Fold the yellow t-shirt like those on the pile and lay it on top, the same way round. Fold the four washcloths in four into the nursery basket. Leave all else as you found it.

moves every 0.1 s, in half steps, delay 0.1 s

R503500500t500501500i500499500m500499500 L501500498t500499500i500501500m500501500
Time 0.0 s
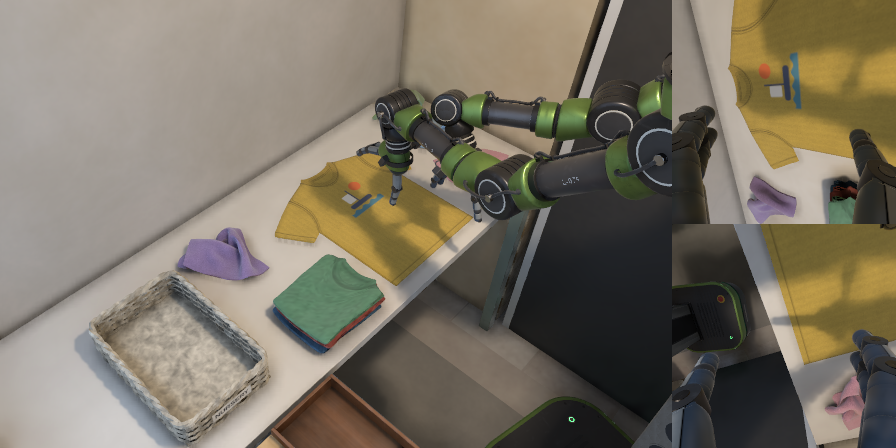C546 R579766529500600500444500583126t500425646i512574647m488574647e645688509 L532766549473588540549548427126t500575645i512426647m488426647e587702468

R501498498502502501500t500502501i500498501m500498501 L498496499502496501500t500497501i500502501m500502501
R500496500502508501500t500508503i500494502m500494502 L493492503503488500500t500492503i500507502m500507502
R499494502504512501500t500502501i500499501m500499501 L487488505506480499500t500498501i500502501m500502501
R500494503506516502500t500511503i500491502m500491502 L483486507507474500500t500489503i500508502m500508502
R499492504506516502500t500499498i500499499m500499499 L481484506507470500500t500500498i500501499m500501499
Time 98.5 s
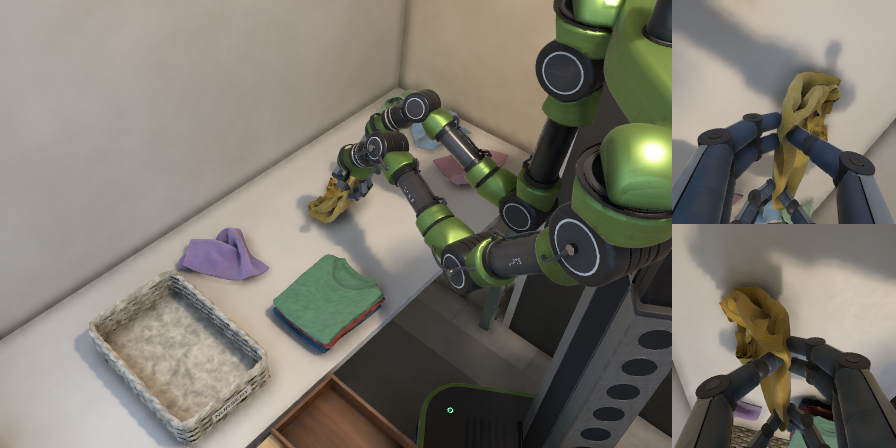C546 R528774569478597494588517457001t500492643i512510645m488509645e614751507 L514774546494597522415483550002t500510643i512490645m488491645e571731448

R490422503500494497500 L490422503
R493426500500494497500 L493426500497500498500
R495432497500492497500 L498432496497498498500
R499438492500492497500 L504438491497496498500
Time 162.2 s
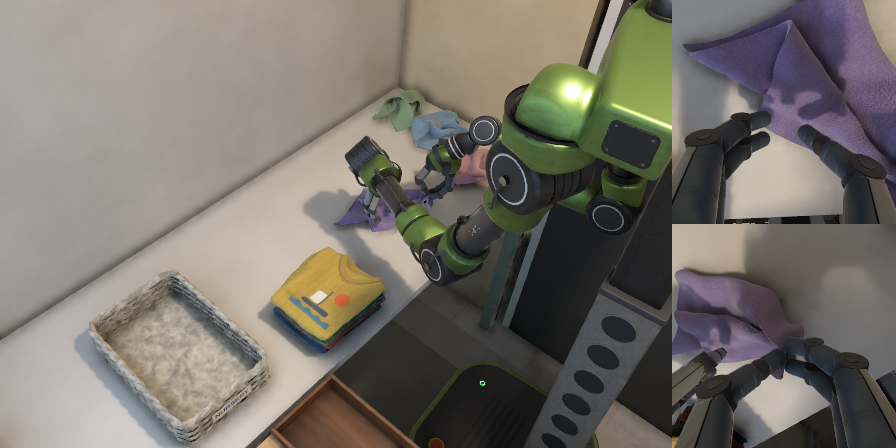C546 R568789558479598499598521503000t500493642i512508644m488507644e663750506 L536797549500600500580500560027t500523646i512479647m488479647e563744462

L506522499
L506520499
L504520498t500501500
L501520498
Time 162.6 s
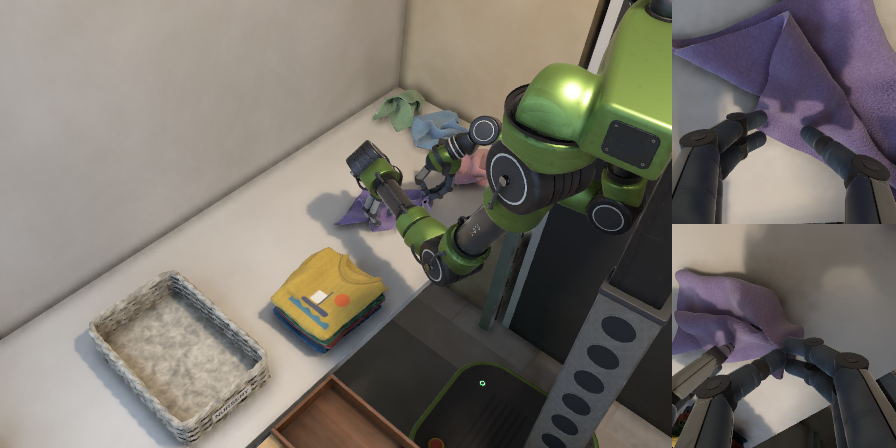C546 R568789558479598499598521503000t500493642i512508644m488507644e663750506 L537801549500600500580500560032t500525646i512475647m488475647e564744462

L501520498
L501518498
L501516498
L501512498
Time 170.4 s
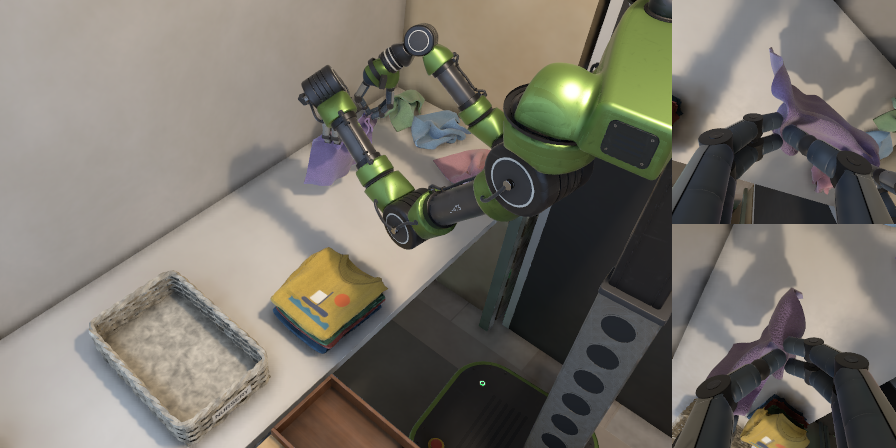C546 R528746589482598499598518503000t500493642i512508644m488507644e614739544 L505746565504599517526483595000t500507642i512491645m488492645e546731476

hold
hold
hold
hold
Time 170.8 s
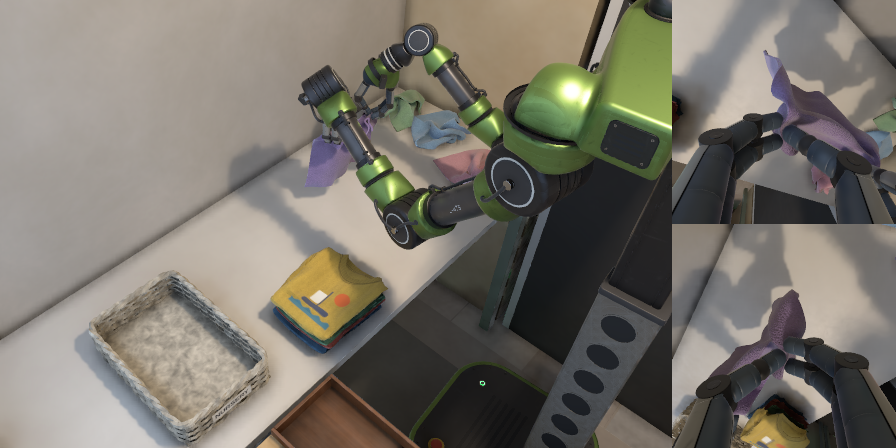C546 R528746589482598499598518503000t500493642i512508644m488507644e614739544 L505746565504599517526483595000t500507642i512491645m488492645e546731476

hold
hold
hold
hold
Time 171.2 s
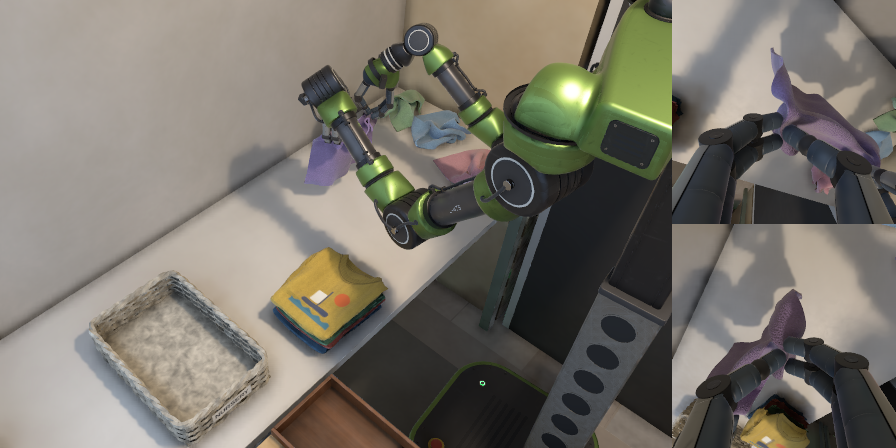C546 R528746589482598499598518503000t500493642i512508644m488507644e614739544 L505746565504599517526483595000t500507642i512491645m488492645e546731476

hold
hold
hold
hold
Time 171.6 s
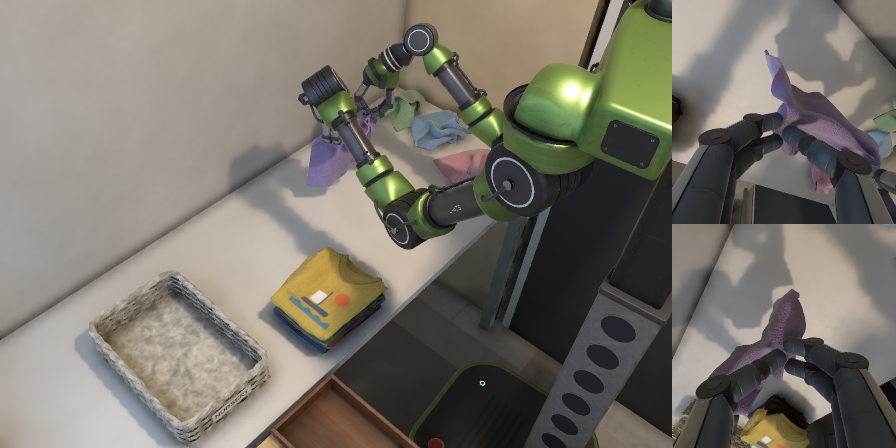C546 R528746589482598499598518503000t500493642i512508644m488507644e614739544 L505746565504599517526483595000t500507642i512491645m488492645e546731476

hold
hold
hold
hold
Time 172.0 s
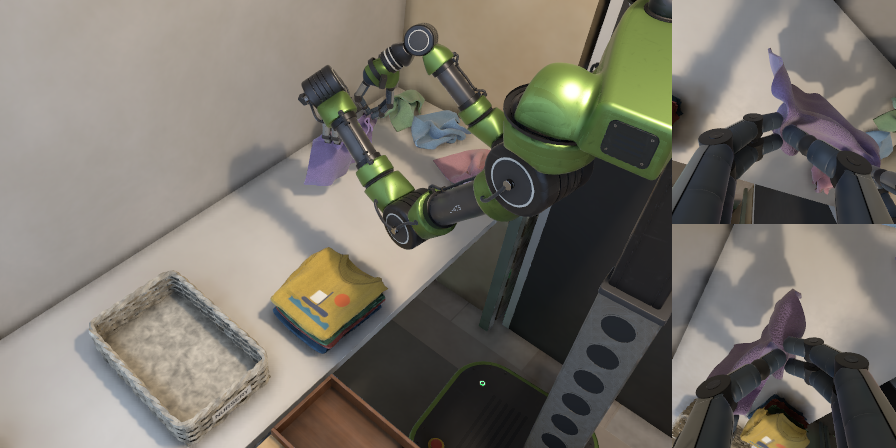C546 R528746589482598499598518503000t500493642i512508644m488507644e614739544 L505746565504599517526483595000t500507642i512491645m488492645e546731476

R505502496 L502502497
R506506495 L505506493
R511514491 L510514490
R515520486 L515520486
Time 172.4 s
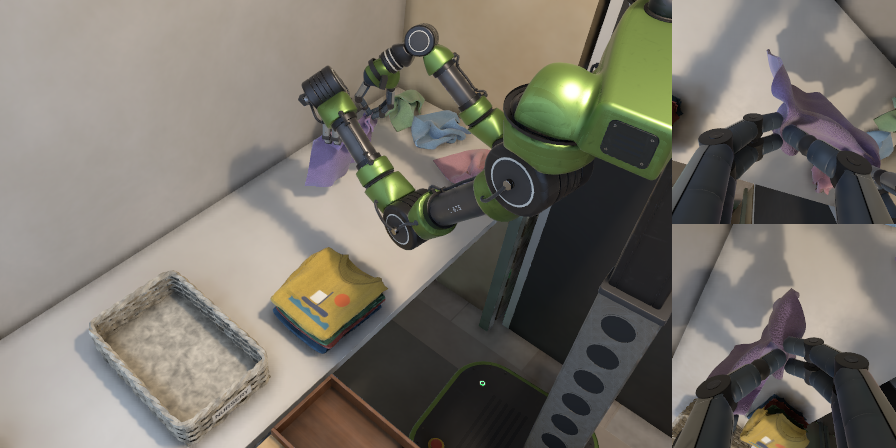C546 R528746589482598499598518503000t500493642i512508644m488507644e614739544 L505747564504599517526483595000t500507642i512491645m488492645e546731476

R518528481 L520528482
R522532479 L522532479
R523536477 L523536477
R526538477 L524538476
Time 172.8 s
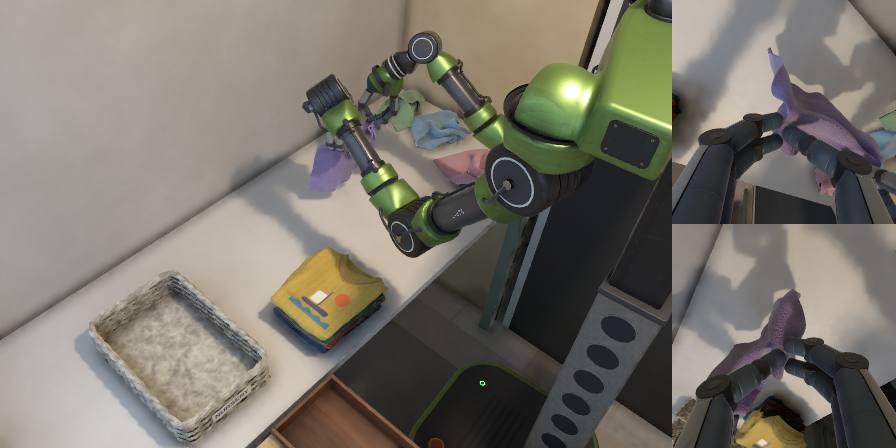C546 R531750587482598500598518503000t500493642i512508644m488507644e617741542 L508751562504598517526483595000t500507642i512491645m488492645e548734474

R526540474 L526540474
R528540474 L528540474501500498500
R531544470 L530544472
R532546469 L533546470
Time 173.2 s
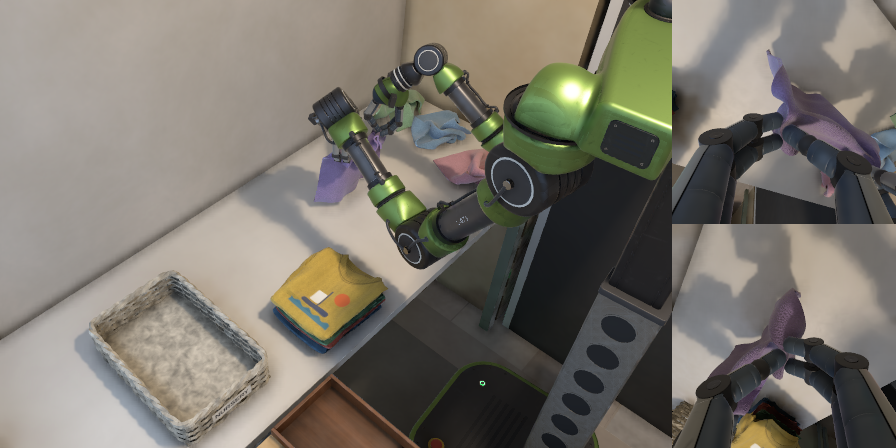C546 R535756583482598499598518503000t500493642i512508644m488507644e622744538 L512757558504598517526483595000t500507642i512491645m488492645e552738469

R536550466 L536550466
R537552465 L537552465
R540556464 L538554463
R539556462 L539556462
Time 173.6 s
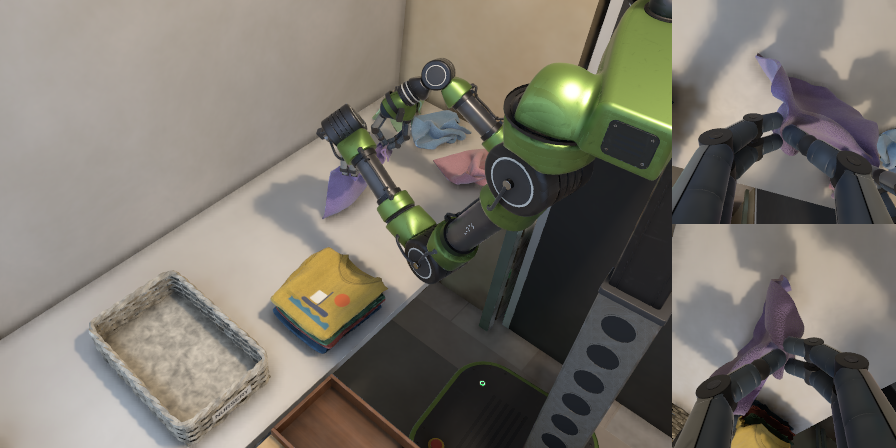C546 R540764578482598499598518503000t500493642i512508644m488507644e629747532 L517764554505598517526482595000t500507642i512491645m488492645e557742463

R541556463 L539556462
R539556462 L540556460
R541556463 L540554460
R540554460 L541554463
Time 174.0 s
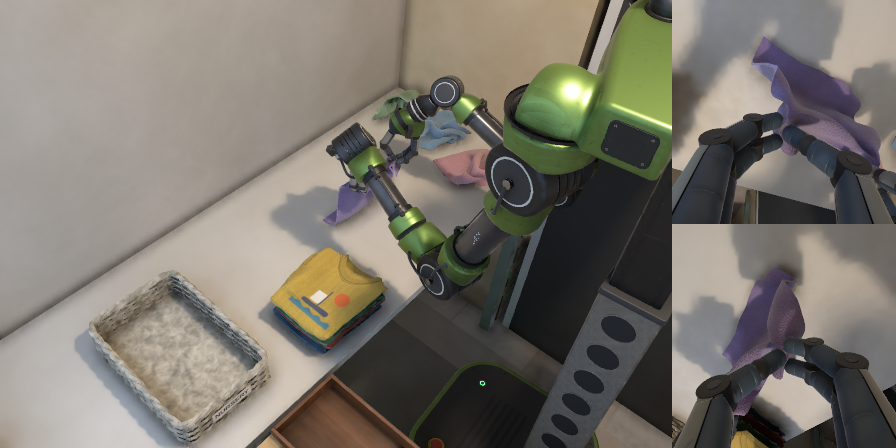C546 R546773573482598499598518503000t500493642i512508644m488507644e637750526 L523773548505598517526482595000t500507642i512491645m488492645e563746456

R542552461 L542554461
R543552459 L542552461
R544554458 L544554458
R547556455 L545556456499500502500
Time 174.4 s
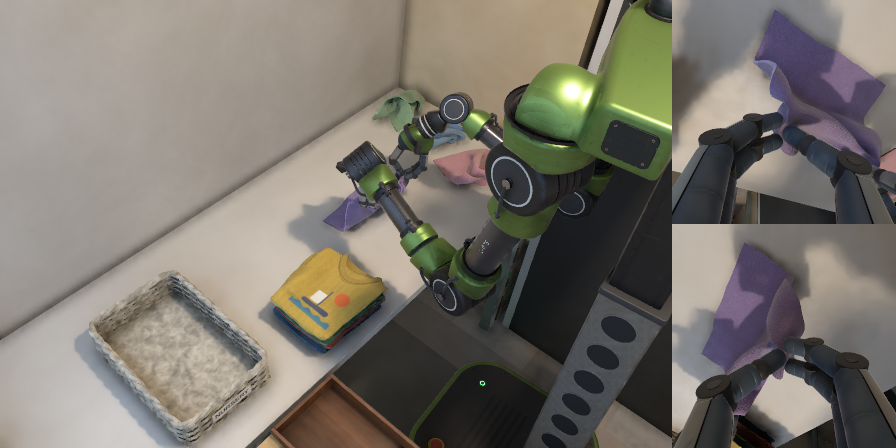C546 R552781567482598499598518503000t500493642i512508644m488507644e645751519 L529781543505598517526482595000t500507642i512491645m488492645e568749448

R548558453 L549558454497500500500
R551558452 L551558452
R551556452 L551558452497500500500
R549554454 L548556453497500500500
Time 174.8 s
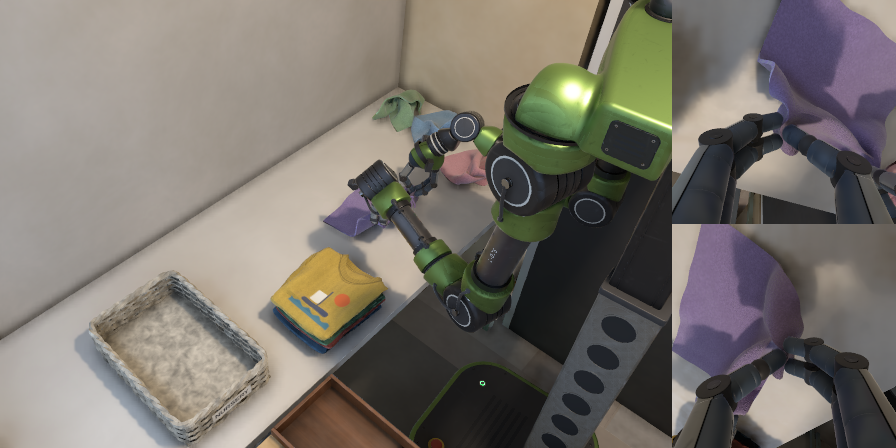C546 R559789560482598500598518503000t500493642i512508644m488507644e655751513 L536790536505599516526483595000t500507642i512491645m488492645e574750440

R545552456 L547552455
R543548459 L543548459497500500500
R538544463 L538542463
R533538470 L533536470497500500500
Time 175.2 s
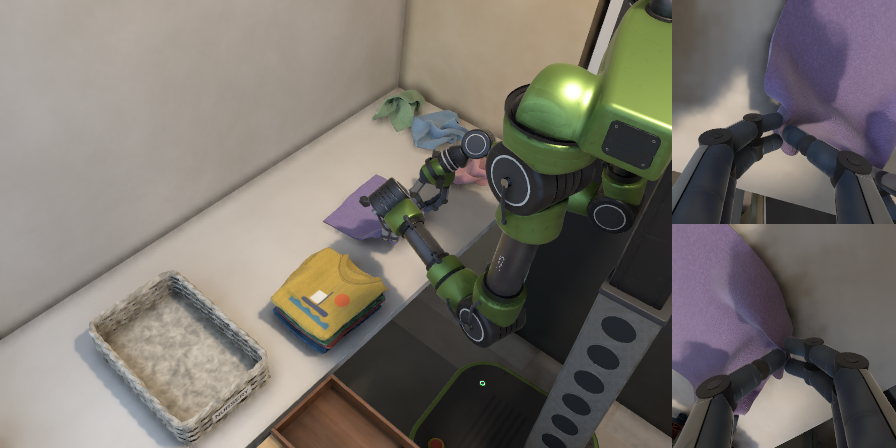C546 R566797554482598499598518503000t500493642i512508644m488507644e664750507 L543797529504599515526485595000t500507642i512491645m488492645e580751432

R526528477 L524528476
R519520484 L517520483
L510512490
hold
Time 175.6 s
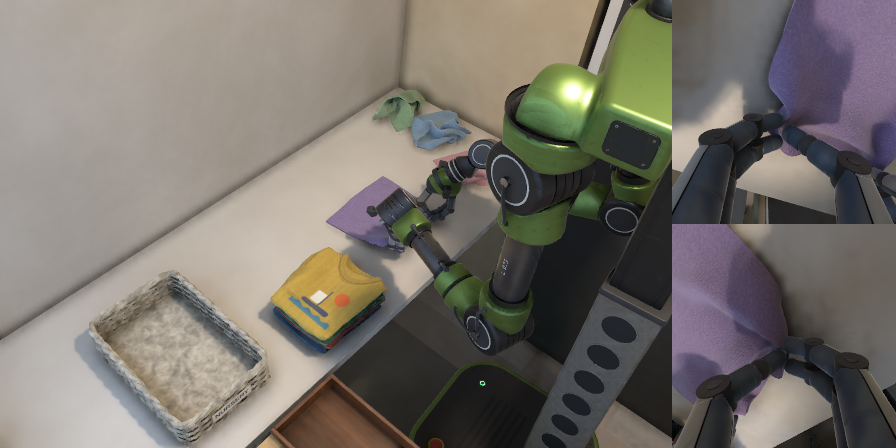C546 R570801550482598500598518503000t500493642i512508644m488507644e669749504 L546802526504599514526486595000t500507642i512491645m488492645e583751427

R502504497
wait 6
R500502500
hold
hold
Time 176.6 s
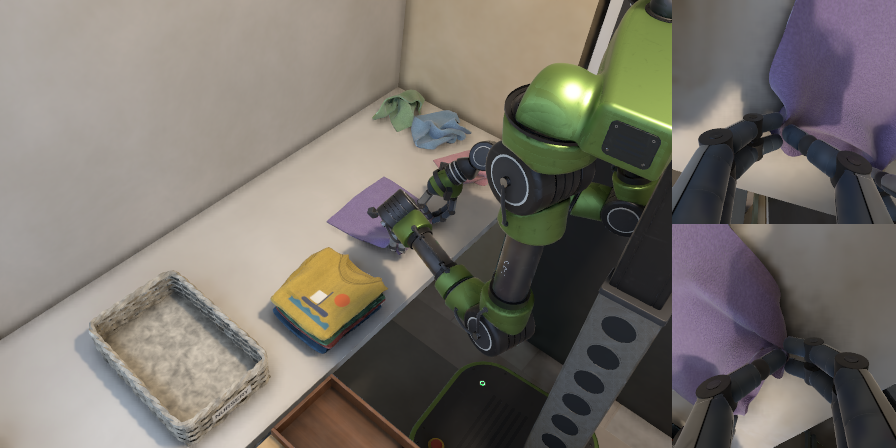C546 R570802550482598499598518503000t500493642i512508644m488507644e669748503 L547802525504599514526486595000t500507642i512491645m488492645e583751426

hold
R499496502500500497500 L500498500499498502500
R496490502 L499492502497498500500
R494482505499498494500 L497482505497496500500
R490474508499498492500 L491474509496494499500
R488466511500496490500 L488466511493494500500
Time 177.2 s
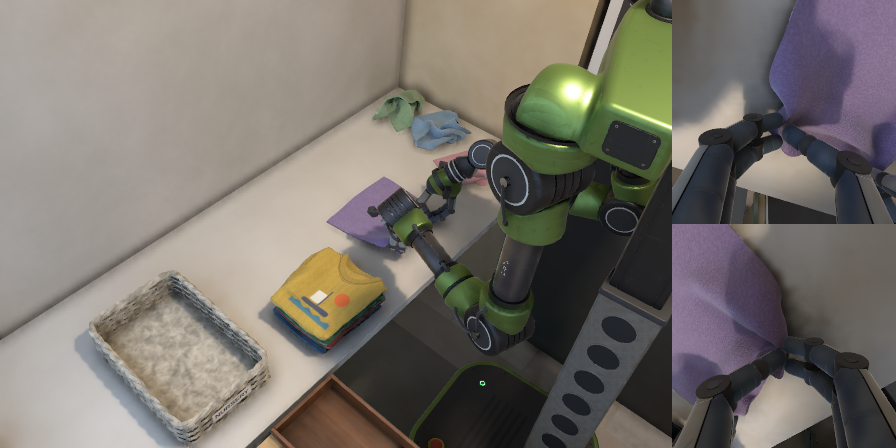C546 R570801550483599499599517503000t500493642i512508644m488507644e668749504 L547801526504599513525487596000t500507642i512491645m488492645e583751427

R486460512499496487500 L485460514491494499500
R482458515498496486500 L484458516490494498500
R481460516498496486500 L483460517490494498500
R480464518496496488500 L480464518490494498500
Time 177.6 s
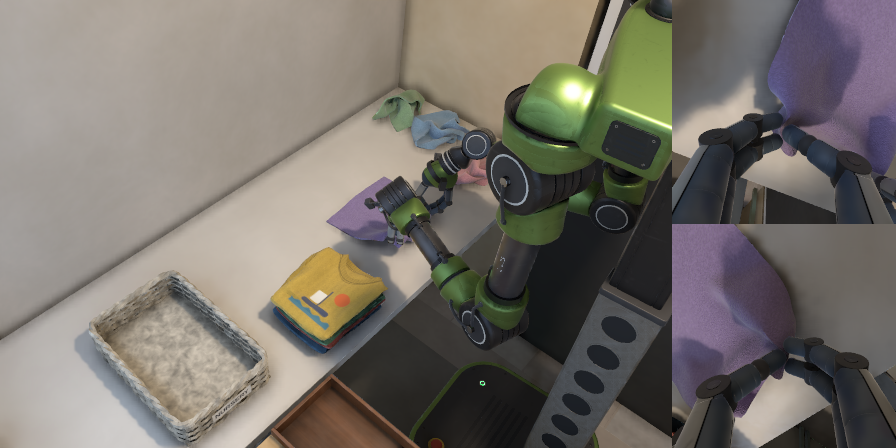C546 R568795552489599498599511505000t500493642i512508644m488507644e664750507 L545796527504600509522490597000t500507642i512491645m488492645e581751431

R479468519496498488500 L480468518490494498500
R478474521494498488500 L477474518491496496500
R477480523494500488500 L475480522491498496500
R473484525492500490500t500522487 L473484525492500494500
